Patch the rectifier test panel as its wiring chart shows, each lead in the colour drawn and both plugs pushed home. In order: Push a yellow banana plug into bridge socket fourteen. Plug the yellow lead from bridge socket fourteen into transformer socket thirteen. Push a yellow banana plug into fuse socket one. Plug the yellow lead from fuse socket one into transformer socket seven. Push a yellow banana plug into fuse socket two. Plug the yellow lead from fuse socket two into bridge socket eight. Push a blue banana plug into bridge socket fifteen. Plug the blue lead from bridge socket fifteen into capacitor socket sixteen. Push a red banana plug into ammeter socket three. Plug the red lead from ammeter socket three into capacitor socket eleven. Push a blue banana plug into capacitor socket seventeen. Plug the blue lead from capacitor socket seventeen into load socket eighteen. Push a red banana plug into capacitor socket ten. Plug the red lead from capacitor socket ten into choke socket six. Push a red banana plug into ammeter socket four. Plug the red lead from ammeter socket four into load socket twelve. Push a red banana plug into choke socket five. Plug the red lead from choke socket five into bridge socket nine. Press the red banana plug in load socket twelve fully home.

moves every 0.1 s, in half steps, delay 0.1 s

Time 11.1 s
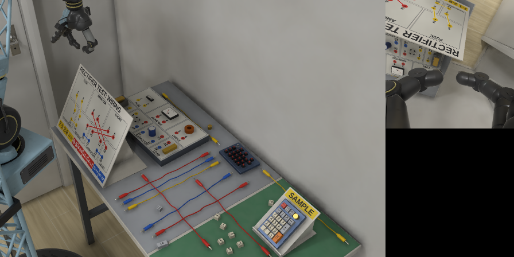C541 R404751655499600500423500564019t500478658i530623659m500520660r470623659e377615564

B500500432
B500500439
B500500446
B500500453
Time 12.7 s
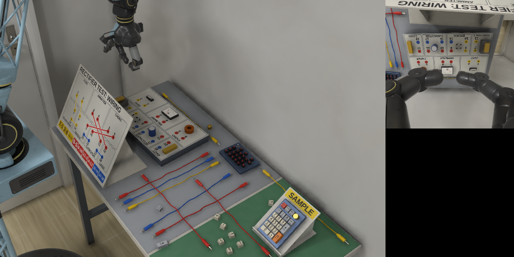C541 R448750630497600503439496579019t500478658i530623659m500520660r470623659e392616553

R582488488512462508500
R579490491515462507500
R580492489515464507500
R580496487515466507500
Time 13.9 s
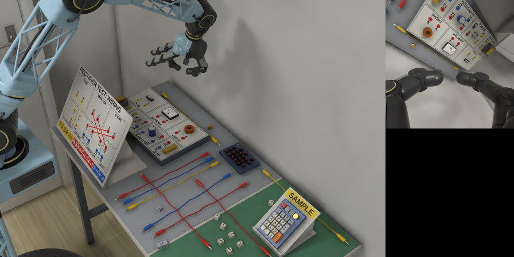C541 R499756624477595523405473515019t500478658i530623659m500520660r470623659e434636545

R589570488515478501500
R573578489515478499500
R559586493513478498500
R544600496513480498500
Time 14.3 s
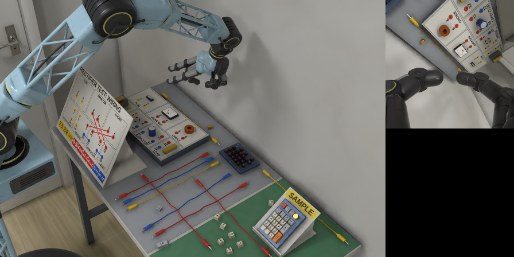C541 R514771622472592528404472497019t500478658i530623659m500520660r470623659e451653542

R533608496515480499500
R527612494516480497500e558580486
R525610494516480497500e553582488
R522604499514480496500
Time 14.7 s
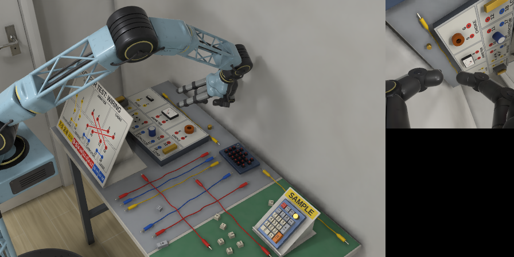C541 R520793621468589533406474480019t500478658i530623659m500520660r470623659e464670540

R520596498513482498500e548588476
R518588498513484498500e549596455
R518584496511486497500e548608438
R520584496511488497500e542614438
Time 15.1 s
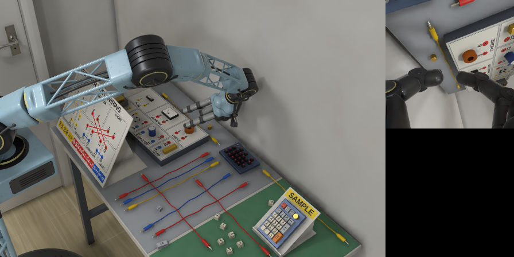C541 R524812621465586536409477466019t500478658i530623659m500520660r470623659e474690533

R515580499509490497500e534608450
R509576497507492498500e525598462
R504568499505496497500e517576476
R503558499e511556487
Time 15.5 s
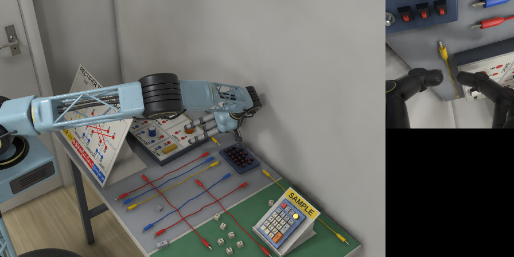C541 R526827620463585538411479459019t500478658i530623659m500520660r470623659e480710525

R499534502
hold
hold
hold
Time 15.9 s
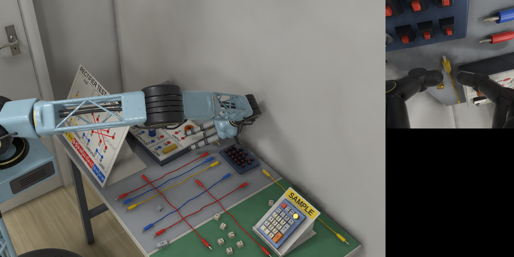C541 R526831620464585539411480460019t500478658i530623659m500520660r470623659e480714524

hold
R502512501
R503522503
R501528504
R501522503
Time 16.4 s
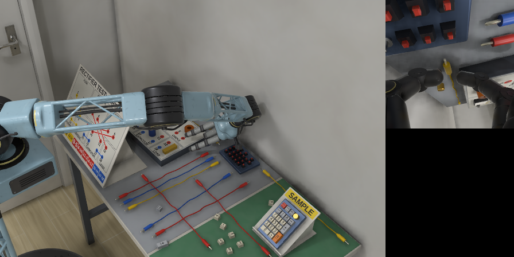C541 R527834621464585539411480460019t500478658i530623659m500520660r470623659e481717525

R500512500
hold
R501506498t500499501
Rt500500501i500502498m500499500r500502498e500508494
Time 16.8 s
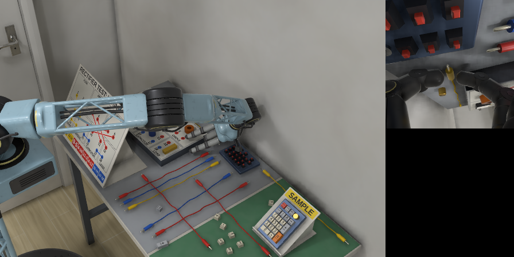C541 R527836621464585539411481460017t500479657i530623659m500520660r470623659e481717526

Rt500503501m500495500
Rt500503501e501516485
Rt500503501m500495500
Rt500503501m500495500
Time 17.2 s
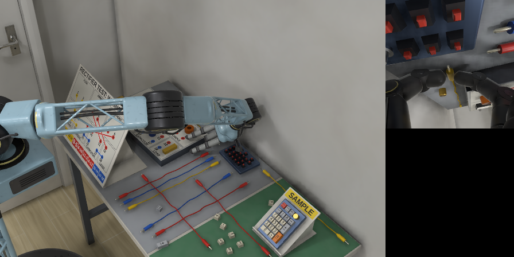C541 R527836621464585539411481460009t500482657i530622660m500515660r470622660e481719524

Rm500495500
Rt500503501m500495500
Rt500501499i500502498m500495497r500502498
Rt500508495i500499501m500484490r500499501
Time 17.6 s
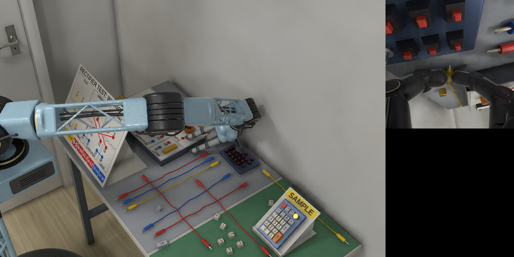C541 R527836621464585539411481460004t500485657i530622660m500512661r470622660e481719524

Rt500514490i500496504m500475481r500496503
R498502499t500516489i500493506m500473479r500493506
R497494501t500518489i500492506m500471479r500492506
R497484501i500492506r500492506e500502487
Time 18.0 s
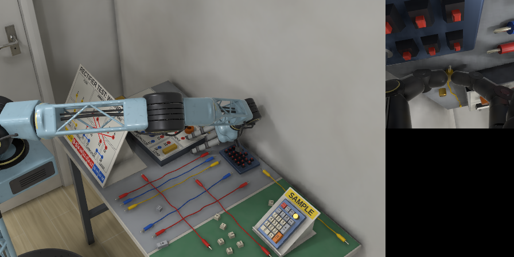C541 R527836621464585539411480460003t500485657i530615665m500512660r470615665e481719524

R499468497i500492505m500473481r500492505e499498477
R499460496t500514491i500492505m500477485r500492505e499496472
R503468499t500511493i500492505m500482489r500492505e501498485
Rt500508495i500492505m500486492r500492505e500502494
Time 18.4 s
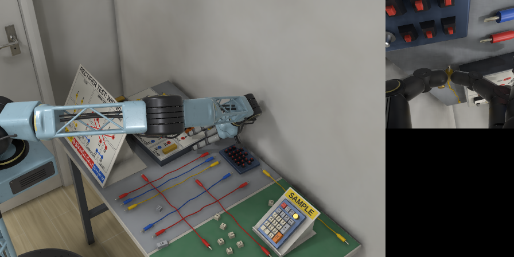C541 R527829621464585539411481460003t500485658i530605672m500511660r470605672e481719519

Ri500495503r500494503
Ri500499500r500498501
hold
Ri500500499r500499500
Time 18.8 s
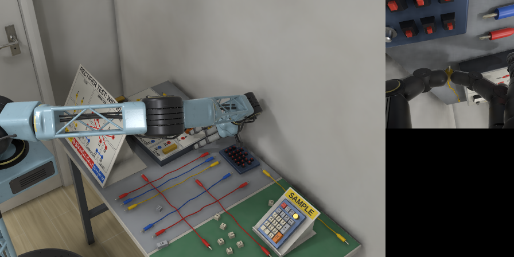C541 R527830621464585539411480460003t500484658i530601674m500511660r470600674e481719519

R494480500i500498501r500499500
R484446497500498500500i500496502r500499500
R474420496500496500500t500510494i500496502m500485491r500498501
R468414496500494500500t500509495m500486492r500497501
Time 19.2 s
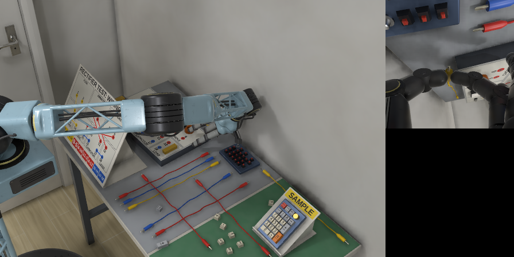C541 R524821620464585538411481459003t500485658i530597675m500511660r470598675e480712517

R455428495499494502500t500511493m500483489
R437446492499494502500t500513492i500498500m500480487r500498501
R422464487t500512492i500498501m500481488r500498501
R414472486500496500500t500513492e483462450
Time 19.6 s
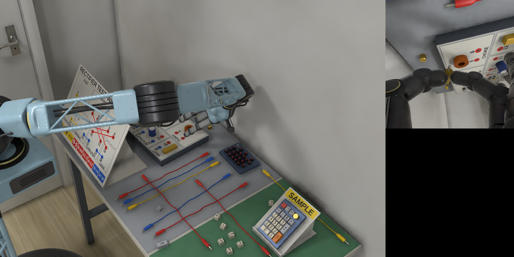C541 R513809618462585537412480456003t500485658i530595676m500511660r470595676e476699511

R414482486502494501500t500514490m500478485r500499500e486482447
R418498487501494503500i500499500r500499500e489492456
R424516487499494502500e492494472
R427534490499494502500i500499500m500478486e497498484
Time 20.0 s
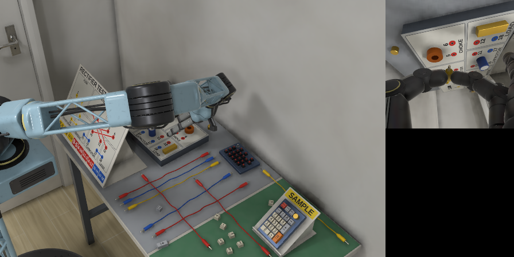C541 R496808616461585536414481453003t500485658i530594677m500511660r470594677e474695502

R430544489t500512492i500499500m500481488r500499500e499504489
R430548489501496503500t500509494i500498501m500486492r500498501
R436546489500496500500t500510494i500500501m500485491r500500501
R446544492500494500500i500501500r500501500
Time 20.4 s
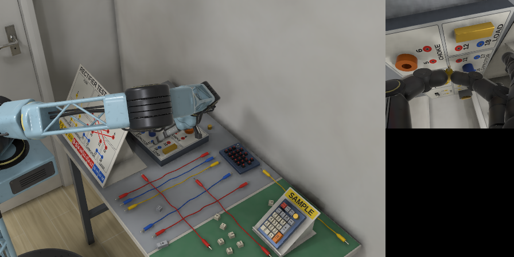C541 R482817614460585535415480450003t500485658i530593677m500511660r470593677e474696500

R463542496i500501499
R482540498
R494532498t500509494m500486492
R498526499r500501499
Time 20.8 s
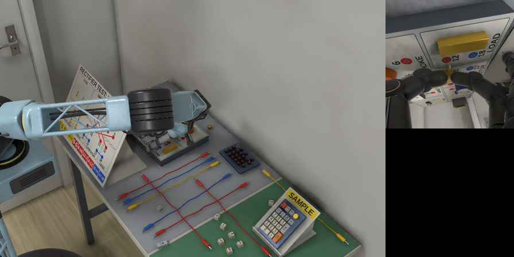C541 R477825613459585534416480449003t500485658i530593677m500511660r470593677e475700501

R500518500t500505497m500493496
Rt500500501m500499500r500500501
Rt500499500m500501500r500500501
hold
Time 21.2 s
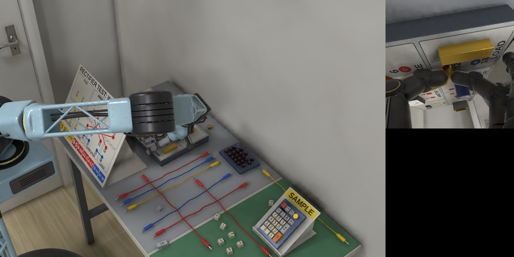C541 R477827613459585534416480449004t500485658i530594676m500512661r470594677e475701501

Rt500498500m500501500r500499500
Rt500497501m500502500
Rt500493501i500502499m500506500r500502499
Rt500490501i500514493m500507500r500516491
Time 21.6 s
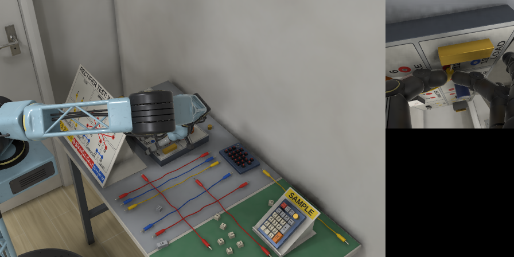C541 R477827613459585534416480449008t500483657i530594676m500515661r470594677e475701501

Rt500490501i500517491r500519490
Rt500491501i500520488r500519489
Rt500493501i500518488r500515489
Rt500494502r500511491
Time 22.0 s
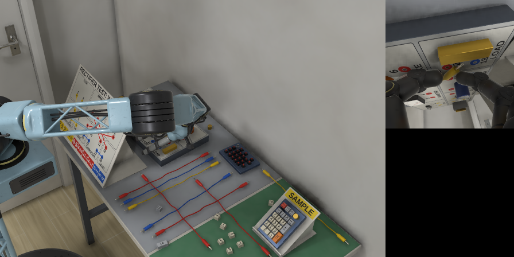C541 R477827613459585534416480449020t500476656i530617663m500520661r470616664e475701501

R500496500i500507494r500508493
R500484500t500496503i500503497r500507493
R500466500i500502498r500504496
R500448500t500504500r500504496
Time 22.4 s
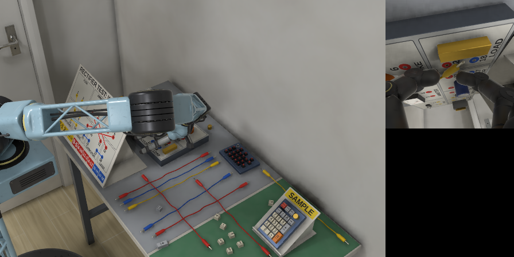C541 R477824613459585534416480449024t500472659i530624658m500520661r470621660e474699500

R500452500t500505499i500501499
R499474502t500505499
R499494502
hold
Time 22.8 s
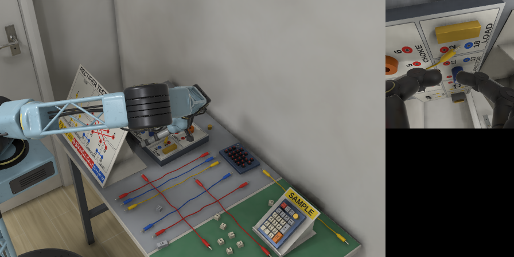C541 R477818613459585534416480449020t500477658i530624657m500520661r470621660e473695499

R501500498
R501500498
hold
R499484502497502501500
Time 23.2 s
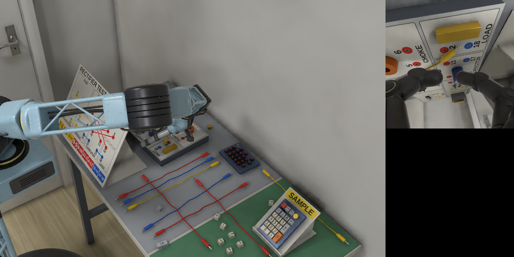C541 R477818613459585534416480449019t500477658i530624657m500520661r470621660e473695499

R499458502493504502500
R499442502486506504500
R499448502477510505500
R499464504470514507500
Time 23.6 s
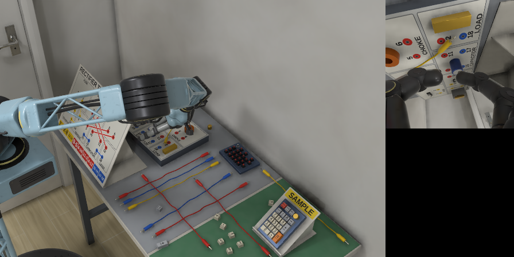C541 R477809613459587528415474455019t500477658i530625657m500520661r470621660e471686503

R499474504466516508500
R499478504463518509500
R499478504464518507500
R499480504462518506500
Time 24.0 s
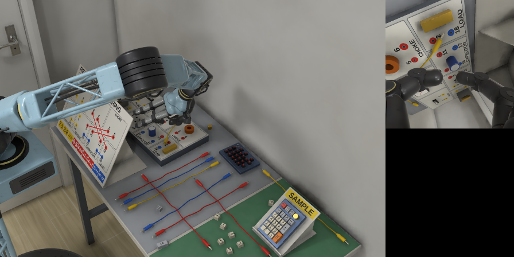C541 R477804613457589512412461474019t500477658i530625657m500520661r470621660e468677518

R499480502463518504500
R499482504461518502500
R499486504461516502500
R496494505461516502500
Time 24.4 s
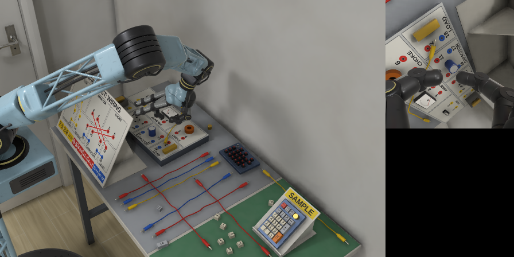C541 R477801613455589495411455496019t500477658i530625657m500520661r470621660e466672533

R497506503462518500500
R499516502463518498500
R497522501463516498500
R499526502461516495500
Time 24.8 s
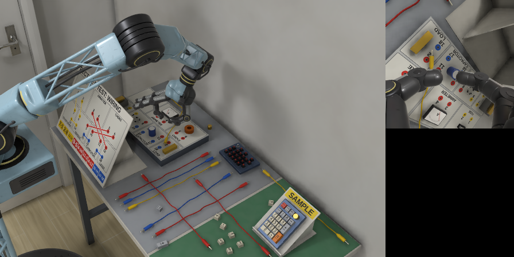C541 R476803613453586478412457519019t500477658i530625657m500520661r470621660e465674547

R499528504461516495500
R499528504462516494500
R499530504462514494500
R499530502463514492500
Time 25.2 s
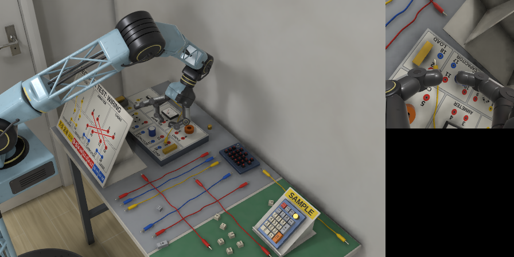C541 R476808613453579461414468539019t500477658i530625657m500520661r470621660e464681562

R499530502465514490500
R499534502469512492500
R499540502477508494500
R497548501486504497500
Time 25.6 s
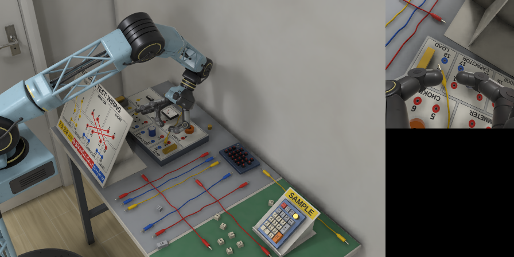C541 R476815613453572449417482552019t500477658i530625657m500520661r470621660e463689574

R500552500494500498500
R498544499
R497524501
hold
